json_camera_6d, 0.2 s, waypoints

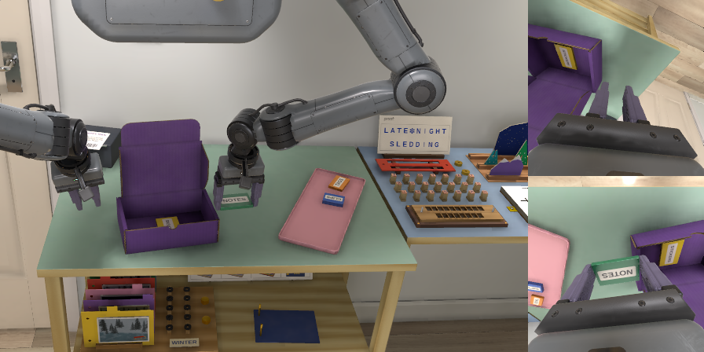R -65 58 1411, -14 76 63, -95 8 -30, 79. L -380 52 1301, -2 61 79, -96 20 -18, 28. Base. Camera 870, 8 -86 -50
{"right": {"position": [-0.065, 0.058, 1.411], "rotation": [0.280, 0.645, -0.711, -0.950, 0.078, -0.304], "gripper": 0.079}, "left": {"position": [-0.380, 0.052, 1.301], "rotation": [0.268, 0.766, -0.585, -0.963, 0.201, -0.179], "gripper": 0.028}, "base": [0.000, 0.000, 0.000]}

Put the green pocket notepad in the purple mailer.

{"right": {"position": [-0.111, 0.059, 1.398], "rotation": [0.288, 0.644, -0.708, -0.947, 0.083, -0.310], "gripper": 0.078}, "left": {"position": [-0.380, 0.052, 1.301], "rotation": [0.268, 0.765, -0.585, -0.963, 0.201, -0.179], "gripper": 0.028}, "base": [0.000, 0.000, 0.000]}
